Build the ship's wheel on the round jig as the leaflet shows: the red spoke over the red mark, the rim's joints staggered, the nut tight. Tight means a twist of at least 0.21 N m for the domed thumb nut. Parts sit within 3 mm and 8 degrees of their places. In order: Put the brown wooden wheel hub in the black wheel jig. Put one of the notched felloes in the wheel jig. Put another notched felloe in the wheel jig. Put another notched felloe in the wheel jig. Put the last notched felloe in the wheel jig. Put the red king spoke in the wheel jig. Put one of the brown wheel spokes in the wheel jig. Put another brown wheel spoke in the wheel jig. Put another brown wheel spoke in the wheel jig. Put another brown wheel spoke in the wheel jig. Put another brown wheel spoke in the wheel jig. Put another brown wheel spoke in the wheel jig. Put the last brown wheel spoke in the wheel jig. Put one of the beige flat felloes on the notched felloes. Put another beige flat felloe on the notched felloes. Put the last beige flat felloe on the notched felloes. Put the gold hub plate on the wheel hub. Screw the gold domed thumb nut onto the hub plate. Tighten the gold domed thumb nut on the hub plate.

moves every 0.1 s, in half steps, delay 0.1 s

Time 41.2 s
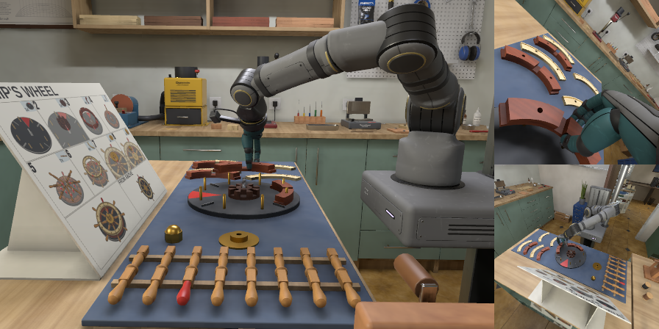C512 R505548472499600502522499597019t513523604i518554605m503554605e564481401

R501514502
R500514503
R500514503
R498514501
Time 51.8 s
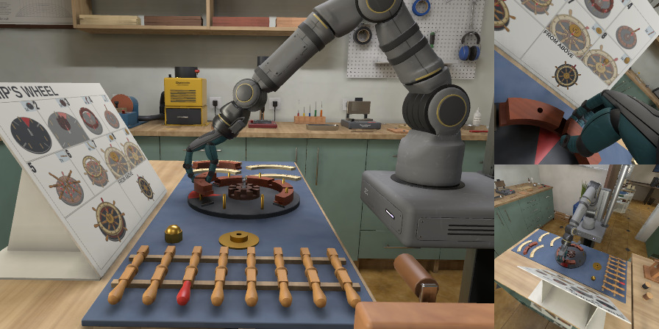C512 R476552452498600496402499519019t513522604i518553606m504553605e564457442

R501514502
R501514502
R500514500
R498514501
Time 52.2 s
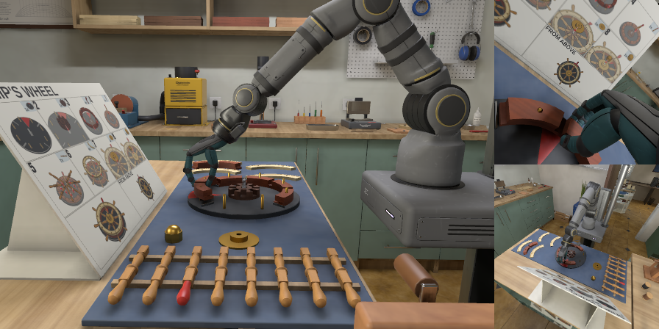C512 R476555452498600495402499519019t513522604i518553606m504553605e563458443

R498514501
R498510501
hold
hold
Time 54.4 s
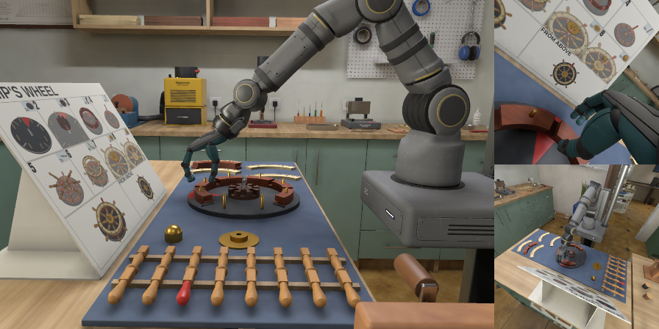C512 R477549455498600495403499524035t513516604i518563606m504563605e566456441

R512460621502560499500e498508454
R512480635502570499500
R512490635502574499500
R512496628503576498500
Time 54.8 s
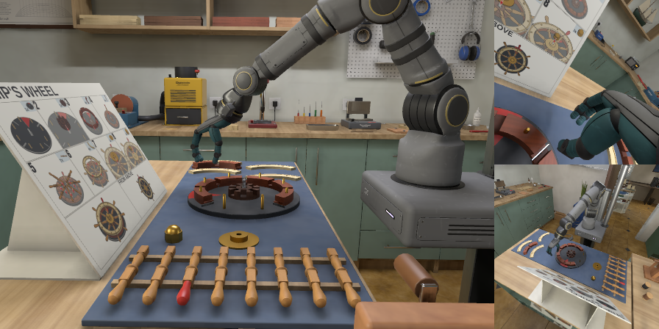C512 R479544476497600496418500558035t513516604i518563606m504563605e564459434

R511498623503576498500
R512500621503576498500
R510500622503576498500
R511502623503576498500
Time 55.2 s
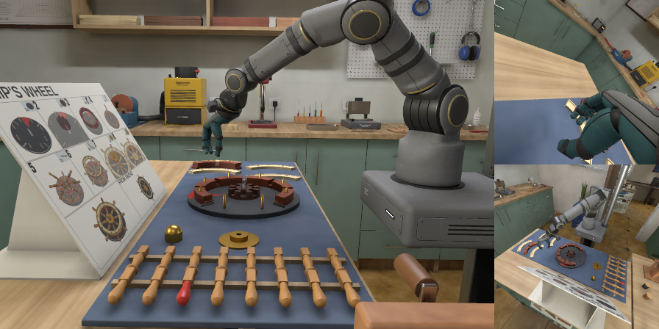C512 R480543494498600498447500585035t513516604i518563606m504563605e557466430

R511502623502576496500
R513508632500576497500
R514514637500572497500
R513530625502562499500
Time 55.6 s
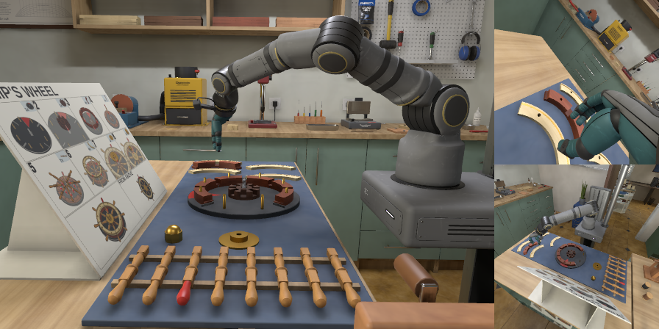C512 R482544518499600499494501600035t513516604i518563606m504563605e543484439

R512544603502550499500
R507550567500532500500
R504548536500520500500
R501532512
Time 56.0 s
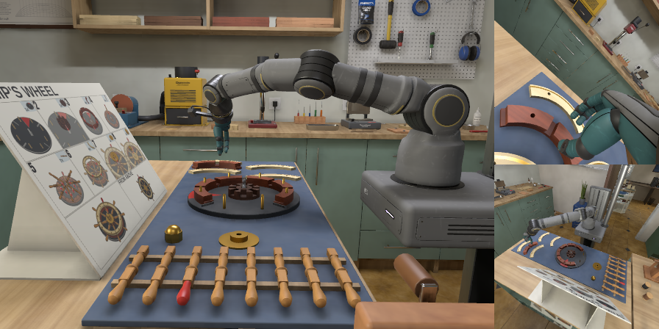C512 R484551532500600500517500599035t513516604i518563606m504563605e539493451

hold
R500504500
hold
hold
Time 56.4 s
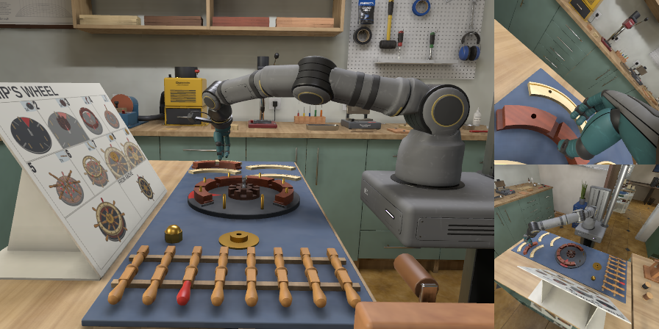C512 R484554533500600500519500598035t513516604i518563606m504563605e539497453

hold
hold
hold
R499498498
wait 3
R502510499
R502522499
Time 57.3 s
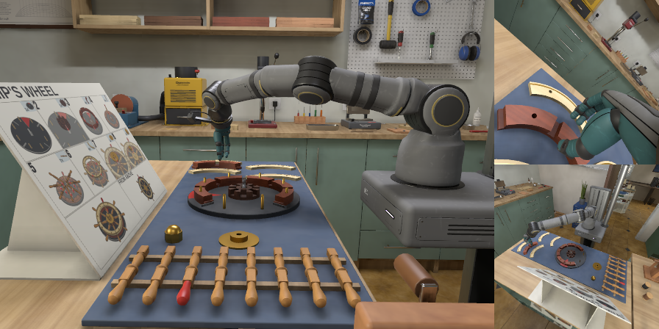C512 R484554532500600500519500598035t513516604i518563606m504563605e539496453

R502532499
R501532502
R501522502
hold
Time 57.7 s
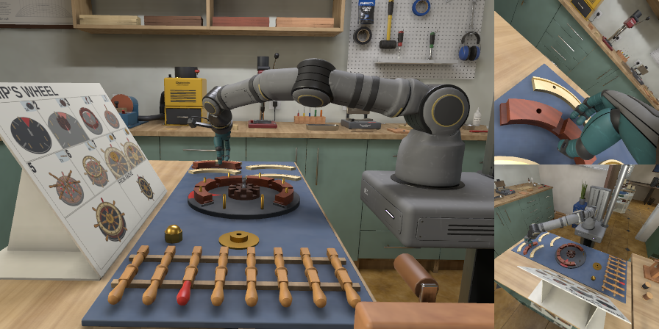C512 R484559532500600500519500598035t513516604i518563606m504563605e538499453

hold
hold
Rt500503500i500495499m500497500
Rt500505500i500493499m500495500
Rt500505500
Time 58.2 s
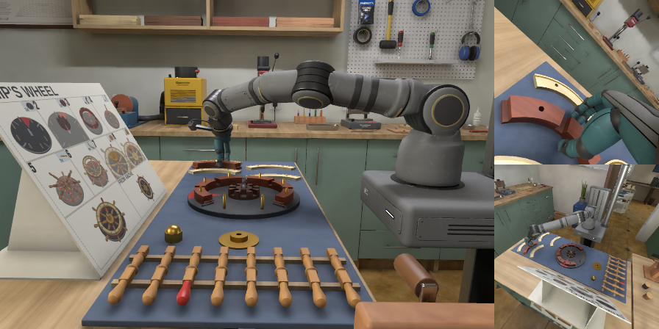C512 R484559532500600500519500598033t513516604i518562606m504562605e538499453

Rt500505500i500496500m500495500
Rt500504500i500496500m500495500
Rt500504500i500496500m500495500
Rt500499500i500501500m500495500
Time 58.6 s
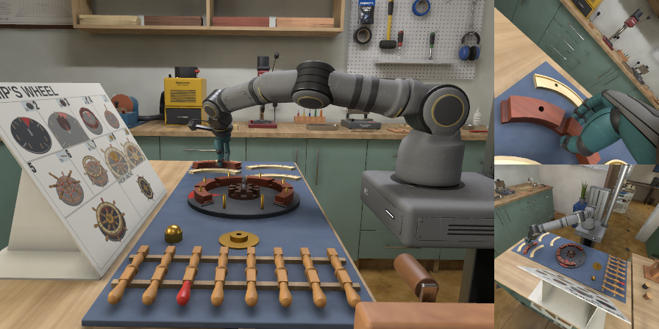C512 R484559532500600500519500598021t513522605i518556605m504556605e538499453

Rt500504499i499498499m500499499
Rt501509498i499496499m500499499
Rt501514496i499493498m500498498
hold
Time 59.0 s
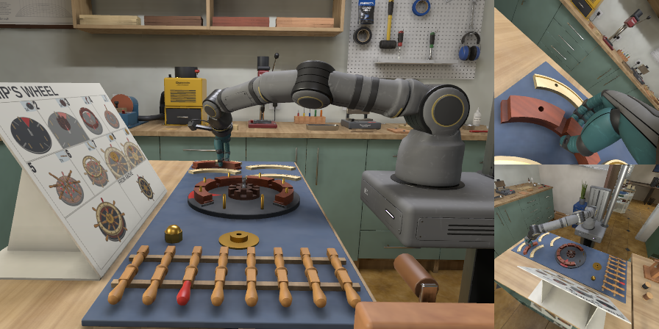C512 R484559532500600500519500598020t513523604i517555605m504555605e538499453

Ri500492498m500495499
Rt501511497
hold
hold
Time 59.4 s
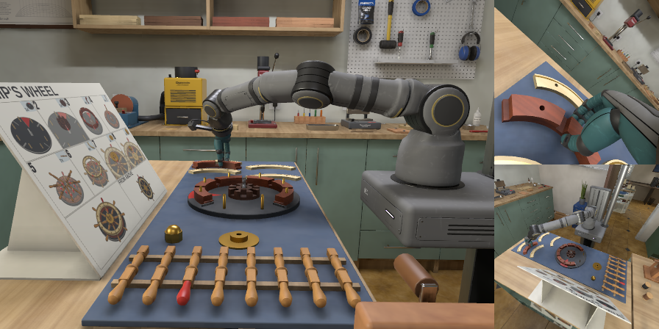C512 R484559532500600500519500598019t513523604i518555605m503555606e538499453

R500482500
R499460498500498500500
R501434487501484502500e506458471
R503420470501468502500
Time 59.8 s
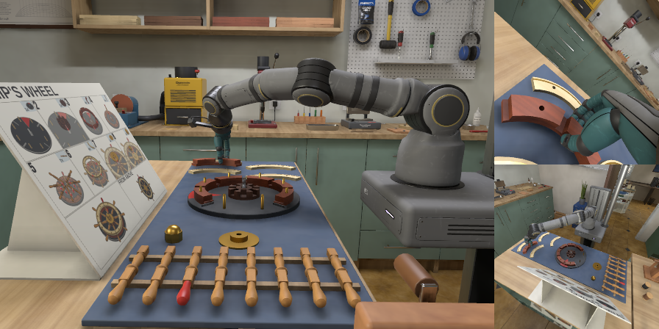C512 R484554532500600500517500599019t513523604i518555605m503555606e539496452

R508426440500450500500
R512442414500438500500
R514466401500430500500
R514484401500428500500
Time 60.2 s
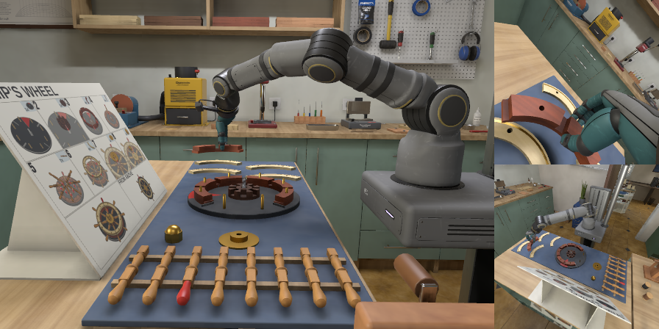C512 R485544520499600500484500599019t513523604i518555605m503555606e545480438

R513494406502426499500
R511498410502426499500
R512498414500426500500
R511500417499426498500
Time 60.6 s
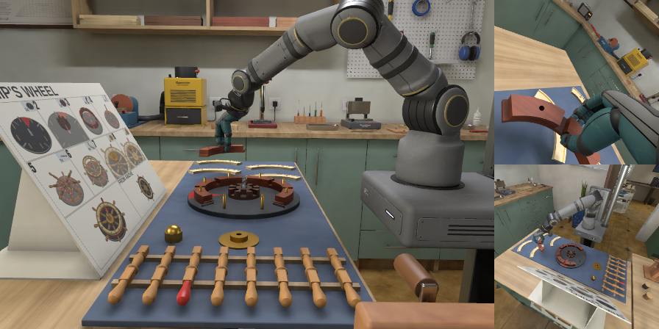C512 R487543506499600501448499586019t513523604i518555605m503555606e554468434

R509500421499426498500
R507500422500426500500
R509498424500426500500
R510496426500426500500
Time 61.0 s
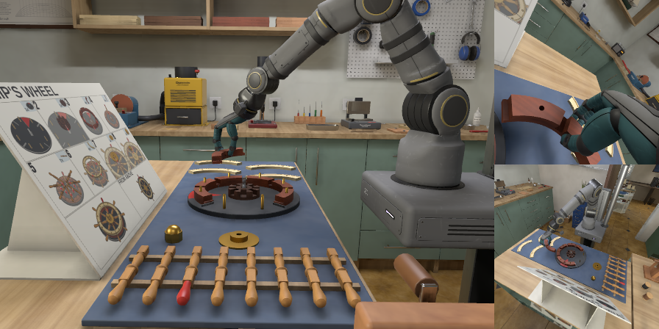C512 R489544490499600501414499551019t513523604i518555605m503555606e569454445

R508494427498426501500t500511497m500495498
R507494428498426501500
R507496428498426501500
R505496426498426501500
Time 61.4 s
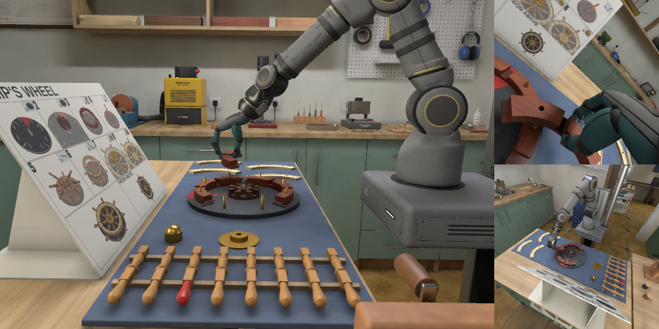C512 R491543479499600501401499516019t513523604i518555605m503555605e576451453

R507498425497426500500e507500522
R507498425497426500500e498504514
R507500422497426500500
R507500422497426500500
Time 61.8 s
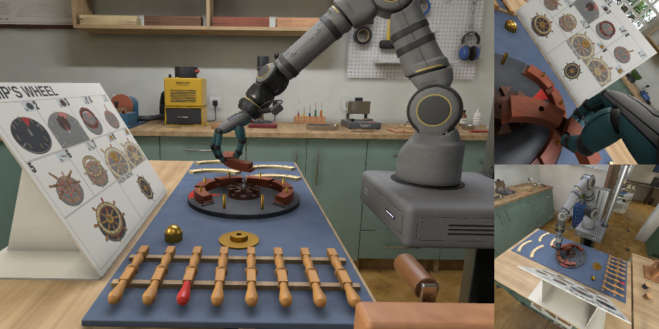C512 R492543466498600501404499473019t513523604i518555605m503555605e578451458

R508500420497426500500
R508500417497426500500
R509500414497426500500
R510500408497426500500
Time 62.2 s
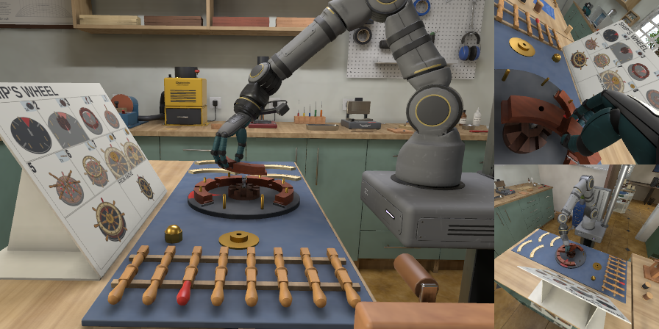C512 R494543450498600499428498430019t513523604i518555605m503555605e575453459

R510500403498426501500
R511502397498426501500
R512506399500434500500
R510512406500444500500
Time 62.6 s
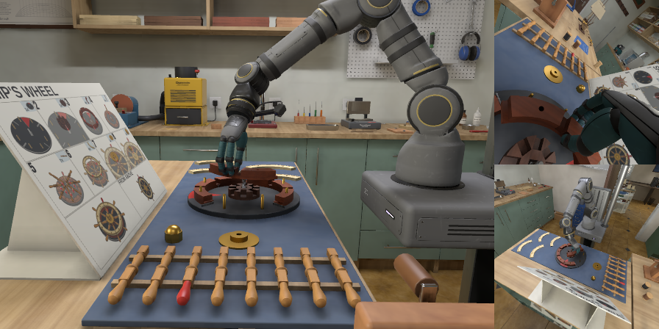C512 R496543433499600498464498407019t513523604i518555605m503555605e569456459

R508520430500460500500
R504524455500476500500
R502518479499488498500
R501510492
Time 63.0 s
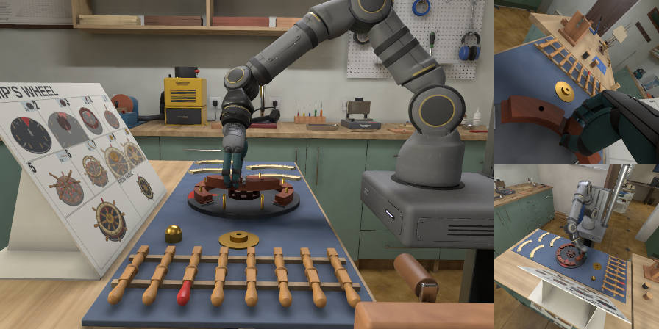C512 R497546424499600498481498402019t513523604i518555605m503555605e565458458

hold
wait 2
R500502500
R500504500499502498500
R500508500498502497500
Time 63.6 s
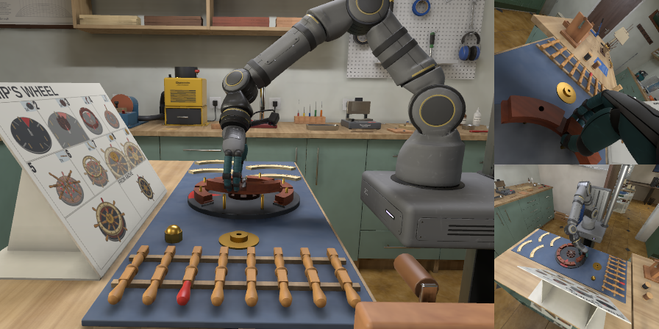C512 R497547423500600498482498402019t513523604i518555605m503555605e564459458

R498512501
R500514503499500498500
R500514503
R501512502
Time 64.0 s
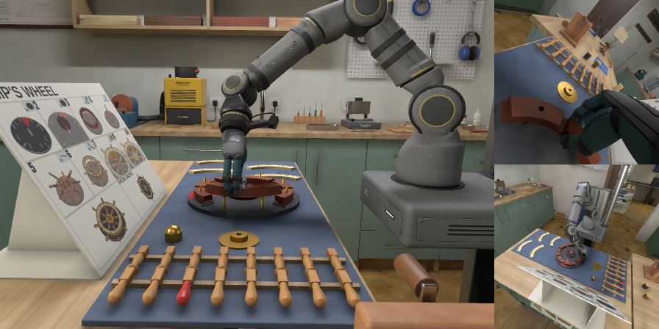C512 R497550423501600497482497402019t513523604i518555605m503555605e562460459

R500514500
R500514500
R500514500t499511498
R500512500
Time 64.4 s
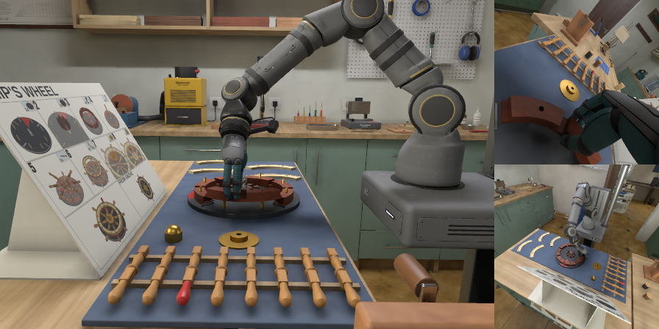C512 R497552423501600497482497402019t513523604i518555605m503555605e561461459

R500512500
R498514501
R498514501
R498514501
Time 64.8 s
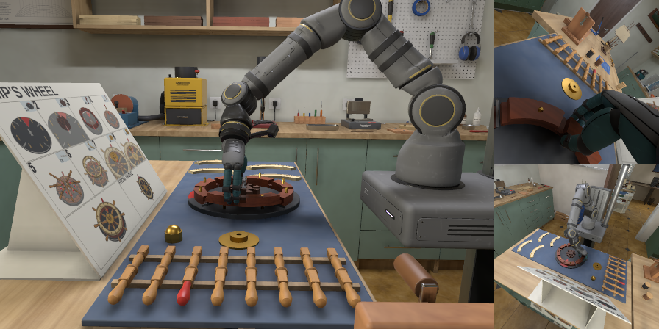C512 R497554423501600497482497402019t512523605i518554605m503554605e560462460

R501512502
R501510502
hold
hold
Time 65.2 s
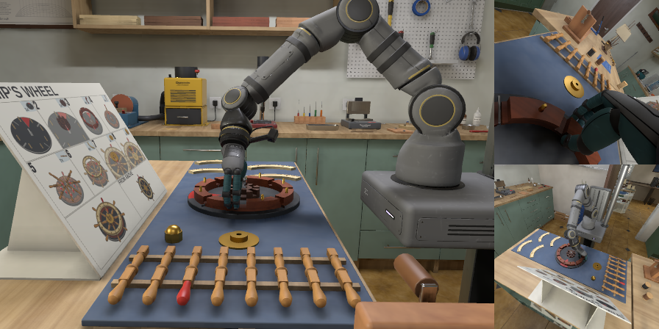C512 R497556423501600497482497402019t512523605i518554605m503554605e560463460

hold
R498502501t501509498i500495499m500496499
Rt500503499i500498499m500499499
Rt500499500i500501500m500501500
Rt500499500i500501500m500501500
Rt500498500i500502500m500502500
Rt500498500i500502500m500503500
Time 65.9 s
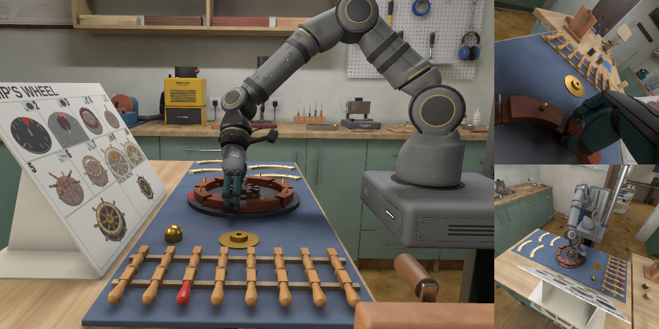C512 R497557423501600497482497402023t512521605i518556605m503556605e559463460

Rt500494500i500506500m500506500
Rt500495500i500505500
Rt501497500
hold
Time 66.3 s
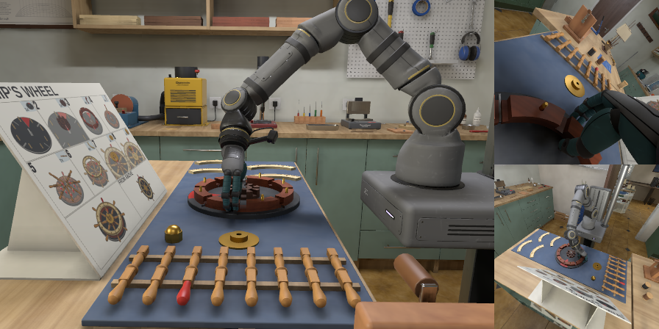C512 R497557423501600497482497402032t512516605i518561605m503561605e559463460

R500496500
R500484500
R500468500
R501446502
R501432502
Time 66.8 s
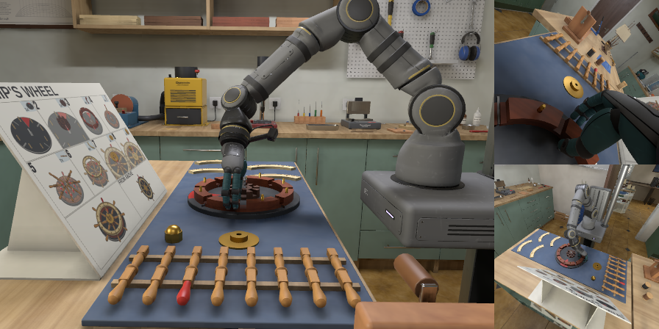C512 R497555423501600497482497402033t513516605i518562605m503562605e560462460

R501446502
R500470500
hold
hold
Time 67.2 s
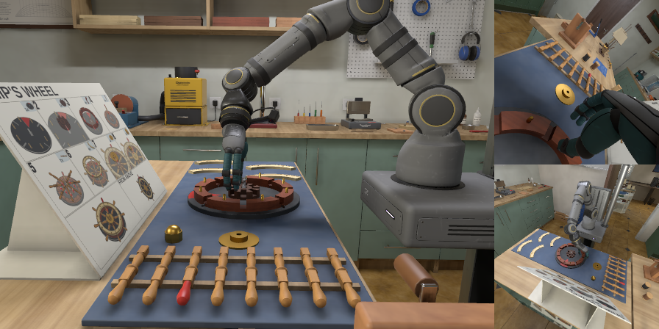C512 R497546423501600497482497402033t513516605i518562605m503562605e564459458

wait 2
Rt500497500i500504501m500497498
Rt500489501i498513502m501485489
Rt500480500i496521500m501476473
Rt500478498i495521497m502480465
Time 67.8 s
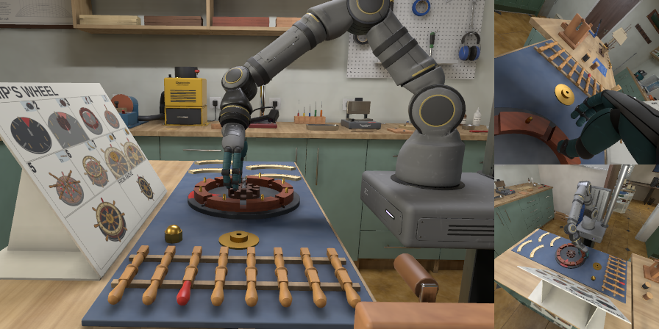C512 R497546423501600497482497402039t513510606i517571607m504552598e564459458

Rt500483498i497514497m501490470
Rm501498487
Rm500499495
Rm500500497
